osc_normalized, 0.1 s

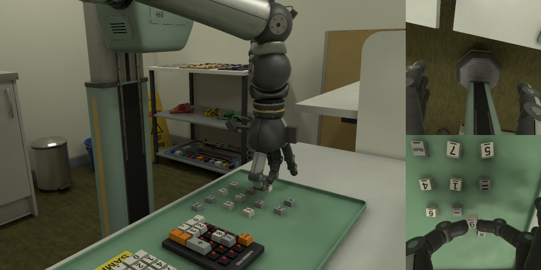R 571 -277 39, 1 2 -100, 4 100 2, 9, tips 0 -16 129, 23 89 139, 0 11 130, -23 92 138. L 400 97 276, 0 0 -100, 0 -100 0, 126, tips 0 76 145, 23 -74 147, 0 -74 147, -23 -74 147. Base. Camera 799 -882 327, -51 81 -27, 85 53 -2

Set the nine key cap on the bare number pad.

[-0.006, -0.137, 0.007, -0.002, -0.001, -0.012, 1.00, 0.000, 0.000, 0.000, 0.000, -0.008, 0.005, 0.000, 0.000, 0.000, 0.000, 0.000, 0.000, 0.000, 0.000, 0.000, 0.000, 0.000, 0.000, -1.00, 0.000, 0.000, 0.000, 0.000, 0.000, 0.000, 0.000, 0.000, 0.000, 0.000, 0.000, 0.000, 0.000, 0.000, 0.000]
